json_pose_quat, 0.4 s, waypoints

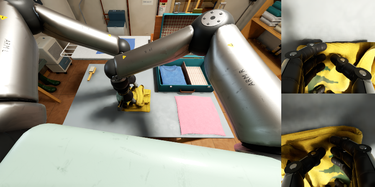R 370 128 30, 1 -4 -100, -2 100 -4, 8, tips 0 -14 145, 23 12 147, 0 12 147, -23 12 146. L 488 135 30, 0 -3 -100, 2 -100 3, 7, tips 0 13 145, 23 -11 146, 0 -12 146, -23 -12 147. Base. Head 8 58. Camera 123 11 577, 52 7 -85, 14 -99 0
{"right": {"position": [0.370, 0.128, 0.030], "rotation": [0.003, -0.012, 1.000, -0.018], "gripper": 0.008, "thumb": [0.000, -0.014, 0.145], "index": [0.023, 0.012, 0.147], "middle": [0.000, 0.012, 0.147], "ring": [-0.023, 0.012, 0.146]}, "left": {"position": [0.488, 0.135, 0.030], "rotation": [0.015, 1.000, 0.010, -0.001], "gripper": 0.007, "thumb": [0.000, 0.013, 0.145], "index": [0.023, -0.011, 0.146], "middle": [0.000, -0.012, 0.146], "ring": [-0.023, -0.012, 0.147]}, "base": [0.000, 0.000, 0.000], "head": [0.140, 1.013]}

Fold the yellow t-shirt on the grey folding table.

{"right": {"position": [0.370, 0.126, 0.029], "gripper": 0.013, "thumb": [0.000, -0.016, 0.145], "index": [0.023, 0.016, 0.147], "middle": [0.000, 0.015, 0.147], "ring": [-0.023, 0.015, 0.146]}, "left": {"position": [0.487, 0.133, 0.030], "gripper": 0.016, "thumb": [0.000, 0.018, 0.145], "index": [0.023, -0.014, 0.146], "middle": [0.000, -0.014, 0.146], "ring": [-0.023, -0.016, 0.146]}}
